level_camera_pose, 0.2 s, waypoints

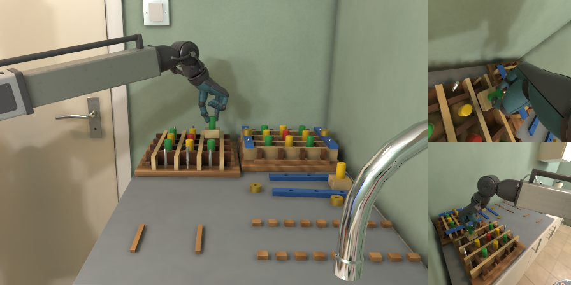R -4 293 1242, -1 100 -3, 82 2 57, 1, tips 15 31 122, 16 62 122, 7 33 70, -8 29 64, -17 31 57. Base. Camera 1338, 0 29 96, 100 -1 0
R499573560499600497582502557001t500500500i500500500m500500500r500500500l500500500 B500500500

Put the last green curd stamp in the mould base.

R499575560499600497582502557000t502516494i502486496r500500499l501500501
